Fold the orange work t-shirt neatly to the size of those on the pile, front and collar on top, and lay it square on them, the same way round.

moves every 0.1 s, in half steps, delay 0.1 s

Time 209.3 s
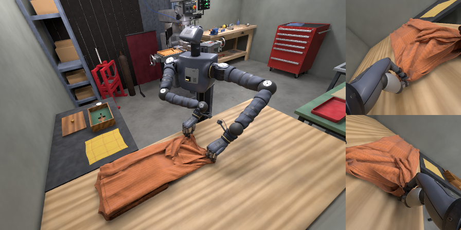C537 R512691443489597479415480452000t515537625i521551626m505551625r487548622l472549609e472643510 L538690398476597501585520548000t515465624i522450625m509448626r487452623l472451610e628615452

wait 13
R500502500
R500496500 L499496499501500499500
R499488499500500497500 L497488497
R497482500t505539479i497476488 L495482497500498497500
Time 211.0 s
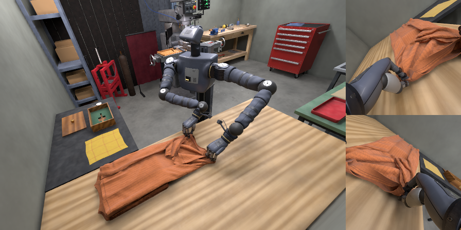C537 R512691443489597480415480452000t515537625i521551626m505551625r487548622l472549609e472642510 L538690398477597502586519548000t515465624i522450626m509448626r487452623l472451610e627615452

R497478500501500499500t504532485i498480491m500492496 L496482498
R497478500501500499500t502524490i498485494m500495498 L496480498
R497480500500500497500t502521492i498486494 L496482498501500499500
R497480500500500497500 L496482498
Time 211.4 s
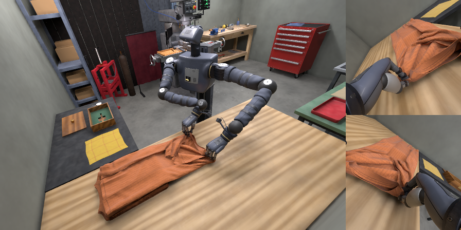C537 R512686443490598480415482451000t515537625i520552626m504551625r487547622l472549609e471641510 L538686398478598502585518549000t515464624i522450626m509448626r487452622l472451610e627613452

R497480500501500499500 L495482497500500497500
R494480500501500499500 L495480497500500497500
R493480498501500499500 L493482498
R492482497503500497500 L492482497501500499500
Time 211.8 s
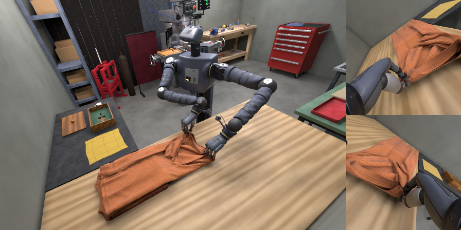C537 R511682443492598481414483451000t514536625i519551626m504551625r487547622l472549609e470639510 L537682397480598503586516549000t515464624i522450626m509448626r487452622l472451610e627612452

R492482497 L490482495502500496500
R492482497500500497500 L492482494
R492482497500500497500e490484498 L492482497501500499500
R492482497e489478497 L492480497501500499500
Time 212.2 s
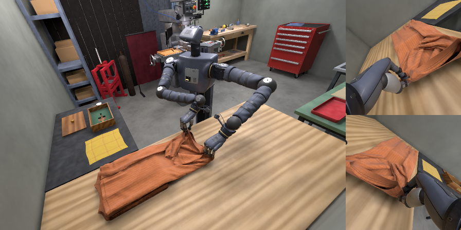C537 R509678442494598482414486451000t514537625i519552626m504551625r487547622l472549609e467636509 L535678396482598504586514549000t515464624i522450626m509448626r487452622l472451610e625610451

R492482497501500499500e489476497 L493480495500500497500
R492482497502500496500e489478497 L493482495502500496500
R492482497e487476498 L493482495
R494490500 L495490497
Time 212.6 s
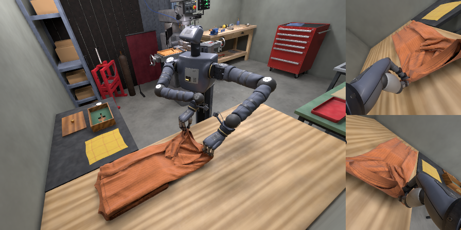C537 R507674441496598483414488451000t514537625i519552626m504551625r487547622l472549609e465631508 L533673395484599505586512549000t515464624i522450626m509448626r487452622l472451610e624609450

L497496500
hold
hold
hold
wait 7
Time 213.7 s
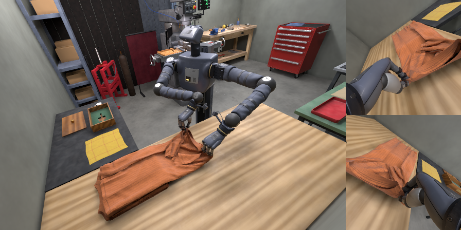C537 R507673441496598483414488451000t514537625i519552626m504551625r487547622l472549609e465631508 L533673395484599505586512549000t515464624i522450626m509448626r487452622l472451610e623609449

hold
R499498501 L500498500
R494490500501500499500 L497490500
R490480498e490478498 L494482500501500499500
R489478499e487470498 L493478501
R489478499501498499500e487470498 L494478500500498497500
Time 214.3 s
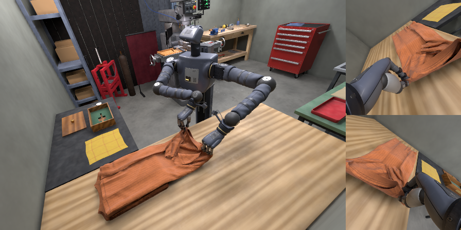C537 R505670441497599484414489451000t514537625i519552626m504551625r487547622l472549609e463627508 L532669395484599506586511549000t515464624i522450626m509448626r487452622l472451610e623608449

R490478498e489474499 L496478501
R490476498e487472501 L494478500
R489476499501500499500e486472502 L494478500
R489478499501498499500e486472502 L494478500501498499500
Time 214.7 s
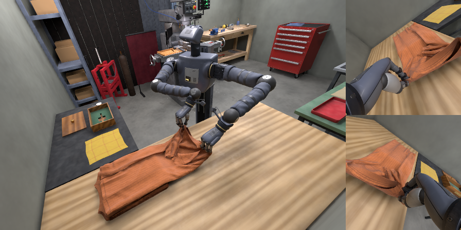C537 R503665441497599485414490450000t514537625i519552626m504551625r487547622l472549609e461622508 L531666395485599505586510550000t515464624i522450626m509448626r487452622l472451610e622606449

R490478498501498499500e489474502 L494476500e492482497
R489478499e490474501 L494478500500500497500e496484498
R489478499501500499500e493474501 L494478500500500497500
R490478498e491472502 L494480500
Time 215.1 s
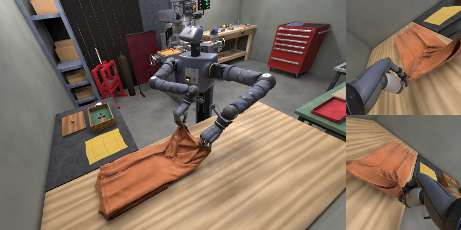C537 R501661440498599486414491449000t514537625i519552626m504551625r487547622l472549609e459616508 L530661394487599506586509551000t515464624i522450626m509448626r487452622l472451610e621604449

R489478497500498497500 L493478498501498499500
R486480496 L493480498
R486480496e491484502 L490480498
R487480498501500499500e493474504 L492480499e496490498
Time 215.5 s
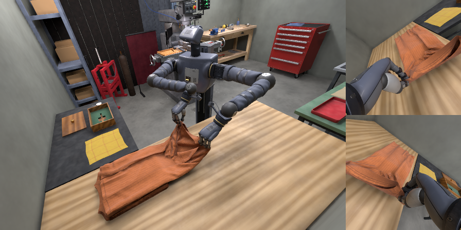C537 R498656439500599486415493448000t514537625i519552626m504551625r487547622l472549609e456612509 L528656394487599507585507552000t515464624i522450626m509448626r487452622l472451610e620602448

R487482498e493474504 L492480499500498497500
R487482498501498499500e491474505 L493482498
R486480496 L492480497
R486480496 L490480498
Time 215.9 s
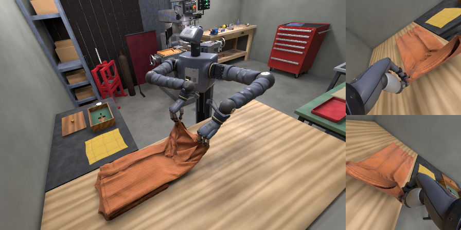C537 R496652439501599487415494448000t514537625i519551626m504551625r487547622l472549609e455607510 L527652394489599507585506552000t515464624i522450626m509448626r487452622l472451610e618601447

R487480498 L492480499501498499500
R487480498501498499500 L492480499
R486480496 L490482498
R486482496 L493484498
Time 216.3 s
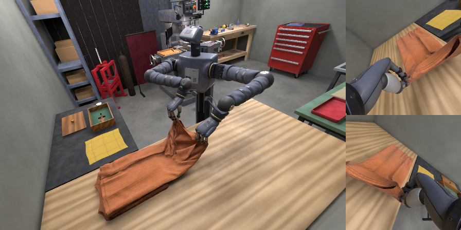C537 R492647438502599488416495447000t514537625i519551626m504551625r487547622l472549609e452604511 L524647393489599507584505553000t515464624i522450626m509448626r487452622l472451610e616599446

R493490498 L497488500
L499494501
hold
hold
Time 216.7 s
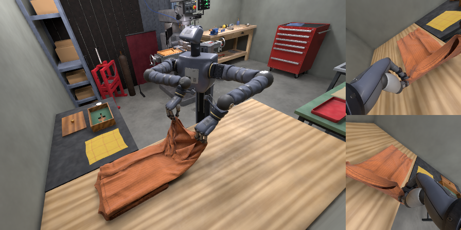C537 R491646437502599488416495447000t514537625i519551626m504551625r487547622l472549609e452603511 L524646393489599507584505553000t515464624i522450626m509448626r487452622l472451610e616598446

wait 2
R500498500 L500500500 B504500499
B512500496
B522500491
B533500486
